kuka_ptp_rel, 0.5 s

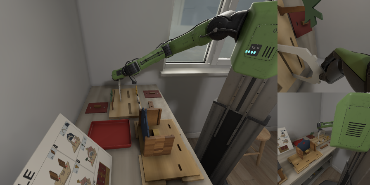R joints -16 63 95 -78 28, 336 -656 165, -45 -69 -57, 86 -51 -7, 3, tips 15 37 124, 23 55 125, 7 55 126, -10 40 63. Torso joints 840. Base. Camera 742 95 536, -54 -68 -50, -79 61 4

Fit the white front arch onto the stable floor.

PTP_REL {A1 0.02, A2 0.84, A3 1.60, A4 -2.01, A5 -0.34}
GRIP(0.6)
SET_thumb({thumb_x 0.8, thumb_y -1.0, thumb_z 0.1})
SET_index({index_x 0.4, index_y -1.0, index_z -0.4})
SET_middle({middle_x -0.8, middle_y -1.4, middle_z -0.7})
SET_ring({ring_x 0.0, ring_y 0.6, ring_z -3.1})
